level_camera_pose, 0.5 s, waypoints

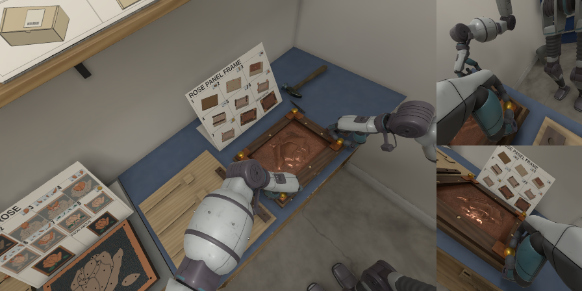R 371 760 447, -4 100 3, -69 -5 72, 9, tips 24 37 133, 26 78 134, 9 55 80. L 114 761 240, 5 100 2, -98 5 -18, 9, tips 25 -37 133, 27 -78 135, 9 -55 79. Base. Camera 1607, -14 84 53, 99 16 0
R593690362496600503431495572009t500500500i500500500m500500500 L528690310505600502402505482009t500500500i500500500m500500500 B500500500

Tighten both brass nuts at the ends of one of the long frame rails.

R593690361501600505521494598000t501505498i501496499m500501499 L529690310504600497430505572000t500495498i500505499m500501501
